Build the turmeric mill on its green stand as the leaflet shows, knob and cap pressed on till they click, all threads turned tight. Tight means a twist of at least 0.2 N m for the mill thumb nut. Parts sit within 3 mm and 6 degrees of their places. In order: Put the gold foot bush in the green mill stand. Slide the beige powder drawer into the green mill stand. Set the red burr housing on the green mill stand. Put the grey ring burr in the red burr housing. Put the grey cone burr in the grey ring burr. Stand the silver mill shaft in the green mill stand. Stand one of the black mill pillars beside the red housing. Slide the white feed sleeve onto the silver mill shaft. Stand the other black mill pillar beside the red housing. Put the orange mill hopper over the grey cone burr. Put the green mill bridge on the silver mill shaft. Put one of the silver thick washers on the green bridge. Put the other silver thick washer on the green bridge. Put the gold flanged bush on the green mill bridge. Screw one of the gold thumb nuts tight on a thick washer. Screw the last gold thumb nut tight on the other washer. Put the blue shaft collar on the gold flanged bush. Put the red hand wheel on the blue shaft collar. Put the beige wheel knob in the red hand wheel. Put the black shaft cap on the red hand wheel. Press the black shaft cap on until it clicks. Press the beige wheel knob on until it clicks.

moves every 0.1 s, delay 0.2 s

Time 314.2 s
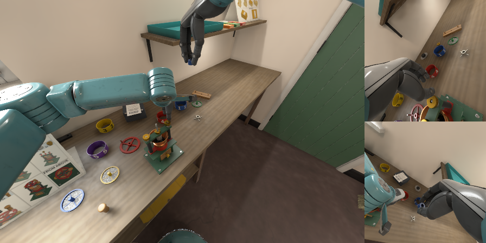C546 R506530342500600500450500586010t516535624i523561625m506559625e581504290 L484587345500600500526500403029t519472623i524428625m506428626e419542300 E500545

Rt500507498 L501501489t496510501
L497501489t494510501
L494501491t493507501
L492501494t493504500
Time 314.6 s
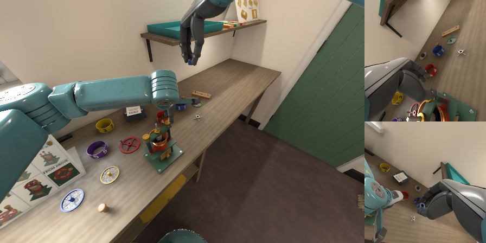C546 R506530342500600500450500586010t515535624i523561625m506559625e580504290 L485586341500600501526501403035t521478624i524428625m506428626e420542300 E500545

L491501496t493500500
L491500499t496498500
L491500502t497496500
L492500504t499495500
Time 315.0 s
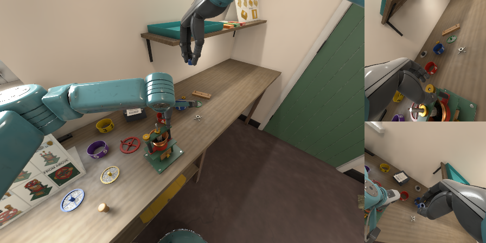C546 R506530342500600500450500586010t515535624i523561625m506559625e581504290 L482587338500600500526500403043t515486625i524428625m506428626e417543299 E500545

L494500506t501495500
L496500508t502494499
L498500510t503494499
L501500510t504494499
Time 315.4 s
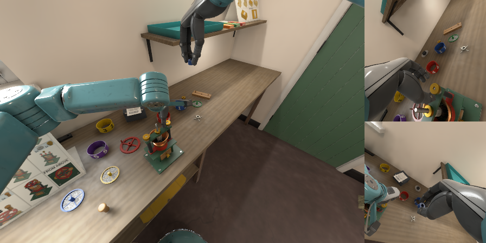C546 R506529342500600500450500586010t515535624i523561625m506559625e581504291 L479587340500600500525500403039t511482625i524428625m506428626e414543298 E500545

L504500509e505496502
L507500507t505495500
L509500505t506497500
L508500503t507499501
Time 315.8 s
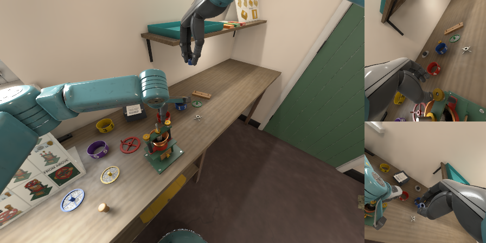C546 R506529342500600500450500586010t515535624i523561625m506559625e581504291 L479587343500600500525500403035t511479624i524428625m506428626e415542298 E500545

Lt507502501
Lt506504501
Lt505505501
Lt503506501
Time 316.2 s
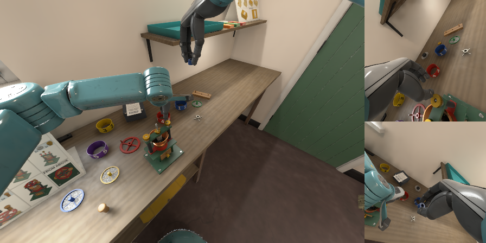C546 R506529342500600500450500586010t515535624i523561625m506559625e581504290 L481586345500600500525500403030t516473624i524428625m506428626e417542299 E500545

Lt502507501
L503501498t502508501
Rt499507498 L507501498t501509501
L510501497t501510501
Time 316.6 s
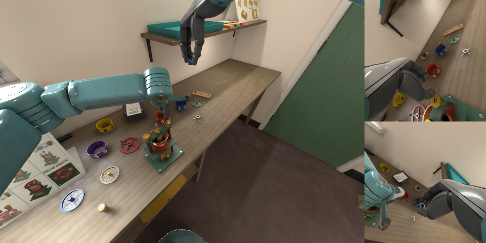C546 R506529342500600500450500586010t515535624i523561625m506559625e581504290 L481586345500600500526500403031t517474624i524428625m506428626e417542299 E500545

L511502495t500511501
L509502492t500512501
L506502490t498512501
Rt500505499i500496499m500498499 L504501488t497512501
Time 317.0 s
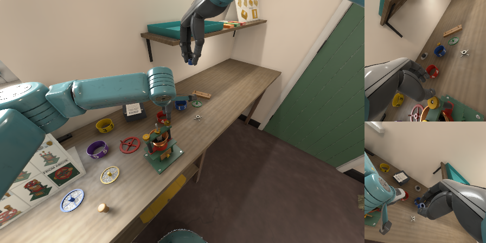C546 R506529342500600500450500586010t514535624i523560625m506559625e580503290 L484586345500600501526501403032t519475624i524428625m506428626e420542300 E500545

L501501488t494511500
L498501489t494508500
L495501492t494503500
L494500494t497497500
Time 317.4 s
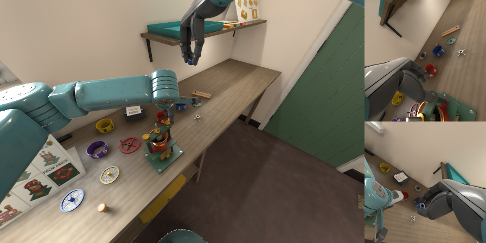C546 R506529342500600500450500586011t514534625i524560625m506559625e580504290 L485586341500600500526500403041t519484625i524428625m506428626e420542300 E500545

L492500496t500493500
L491500498t501491500
L491500501t501492499
L492500504t501492499
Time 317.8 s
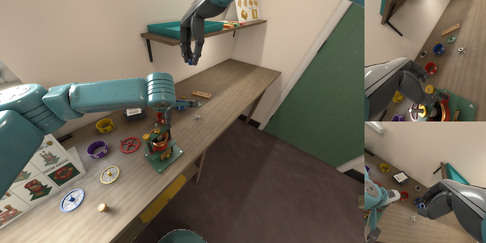C546 R506529342500600500450500586011t514534625i524560625m506559625e581504290 L482587338500600500526500403042t514485625i524428625m506428626e416543299 E500545

L493500507t500491499
L494500509t500490499
Rt501506498 L496500510
L500500511t503490499
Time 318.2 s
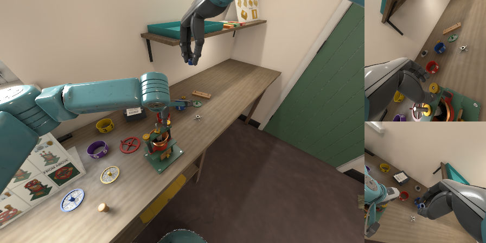C546 R506529342500600500450500586011t514534625i524560625m506559625e581504291 L480587339500600500525500403041t514484625i524428625m506428626e414543298 E500545

L504499511t504492499
L506499509t505494499
L508500506t506497500
L510500504t506500500e509496503
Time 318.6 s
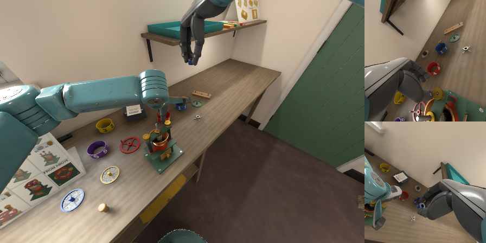C546 R506529342500600500450500586011t514534624i524560625m506559625e581504290 L479587343500600500525500403031t512474624i524428625m506428626e415543298 E500545

L511500501t504503501
L510500499t502505501
L508501496t501507501
L506501494t499507501
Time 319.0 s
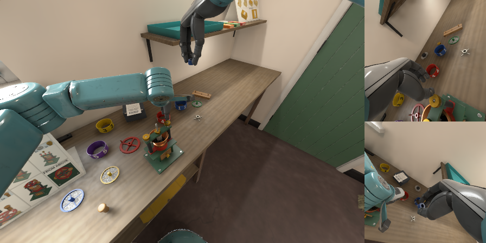C546 R506529342500600500450500586011t514534624i524560625m506559625e581504290 L483586345500600500525500403028t518471623i524428625m506428626e419542300 E500545

L505501491t498508501
L503501490t497510501
Rt502506499 L500501489t496511501
L496501490t494511501
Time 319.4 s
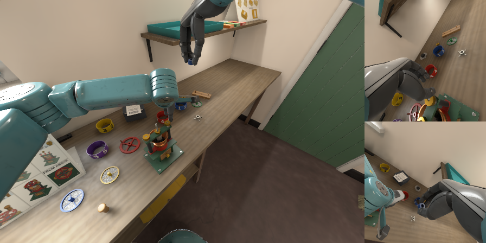C546 R506529342500600500450500586011t514534624i524560625m506559625e581503290 L485587343500600501526500403029t520472623i524428625m506428626e420542300 E500545

L493500492t493509501
L491500494t493505500
L490500496t494501500
L491500499t497498500
